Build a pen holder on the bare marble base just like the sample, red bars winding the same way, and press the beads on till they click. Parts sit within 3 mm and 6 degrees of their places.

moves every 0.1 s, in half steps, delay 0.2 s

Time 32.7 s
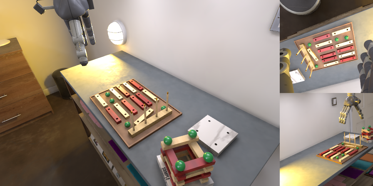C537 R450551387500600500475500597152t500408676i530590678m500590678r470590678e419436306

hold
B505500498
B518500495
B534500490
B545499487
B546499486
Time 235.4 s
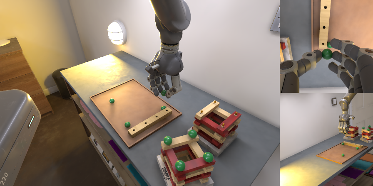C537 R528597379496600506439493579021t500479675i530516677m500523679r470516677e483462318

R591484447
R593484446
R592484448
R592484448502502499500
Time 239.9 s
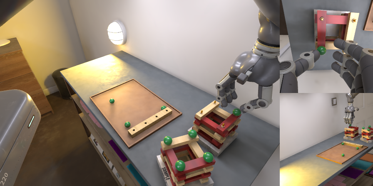C537 R574590352495600508440490579028t500473676i530524678m500525678r470524678e500477304

R406510546
R406514546497500499500e459460529
R404516547e461464533
R402516547e464472530
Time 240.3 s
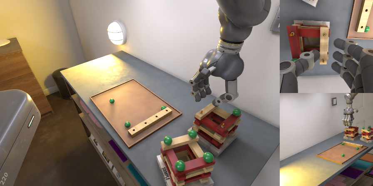C537 R554591362496600507440492580028t500473676i530524678m500525678r470524678e491467308

R408518545
R408520545
R406520546498498501500
R406520546
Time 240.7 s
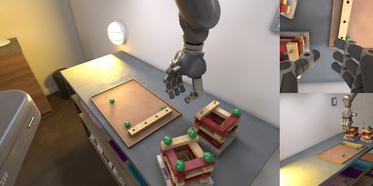C537 R533596372496600506440492580028t500473676i530524678m500525678r470524678e484461315

R405522544
R407524543499500498500
R408522545
R406522546
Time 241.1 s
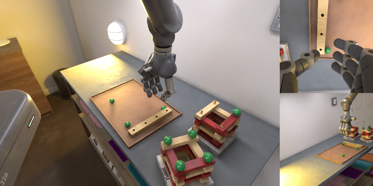C537 R512601382497600505439494579028t500473676i530524678m500525678r470524678e476459323

R406524546498500501500
R407524543
R408524545
R408524545
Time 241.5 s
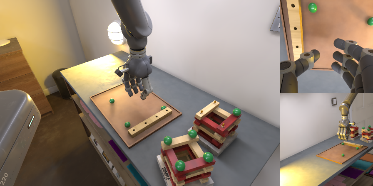C537 R491606392497600504440495579028t500473676i530524678m500525678r470524678e469459333

R407526543499500498500
R407526543
R411524542
R432518535500500500500
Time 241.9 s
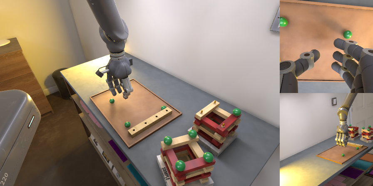C537 R471612402498600503440496580028t500473676i530524678m500525678r470524678e459462344

R453512523
R476506511
hold
hold
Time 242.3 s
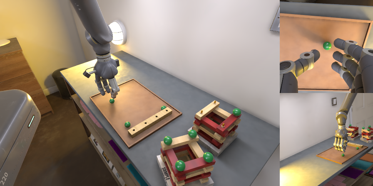C537 R460615408498600503440497580028t500473676i530524678m500525678r470524678e453464350

hold
hold
R500512500
R500526500
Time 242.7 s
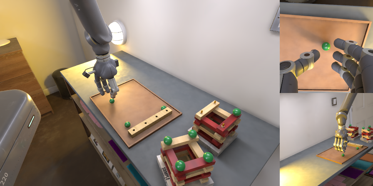C537 R460615408498600503440496580028t500473676i530524678m500525678r470524678e453464350

R501540502
R500548500e497532529
R499542498e496528525
R500528500e501518515
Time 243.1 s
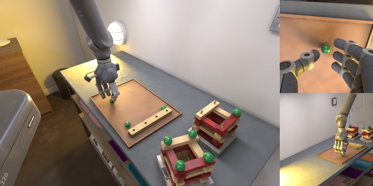C537 R460623408497600503440496580028t500473676i530524678m500525678r470524678e453470354

R500512500e502510506
hold
hold
hold
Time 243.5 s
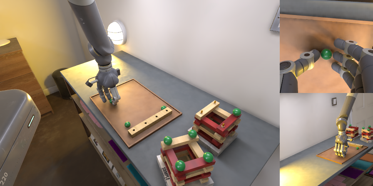C537 R460627408498600503440496580028t500473676i530524678m500525678r470524678e454472356

Rt500505500i500495500m500495500r500495500
hold
Rt500505500i500495500m500495500r500495500
Rt500501500i500500499m500500499r500501500
R500502500t500503498i500500499m500498499r500500499
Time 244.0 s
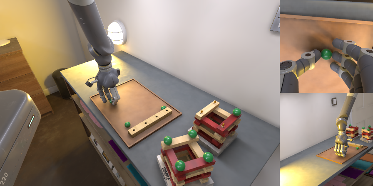C537 R460626408498600503440496580023t500476676i530520678m500522679r470520678e454472356

Rt500506497i500499499m500496498r500499499
R500492500
R500474500t500506499i500497500m500495499r500498500
R507458495t500505499m500494499
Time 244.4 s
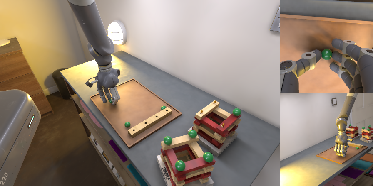C537 R460626408498600503440496580022t500478675i530519677m500523678r470519677e453472356

R517452488
R536454475t500505499i500498500m500492498r500498500
R561456457
R578460445501500502500m500491498
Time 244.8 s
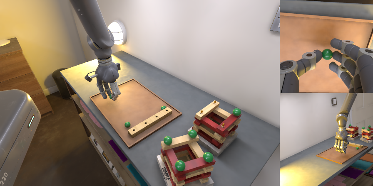C537 R464616405498600504440496580021t500479675i530517677m500523679r470518677e455465349

R586464442r500498499
R588468442t500506498m500491497
R588472442501500502500i500499500m500491497r500499500
R587474440
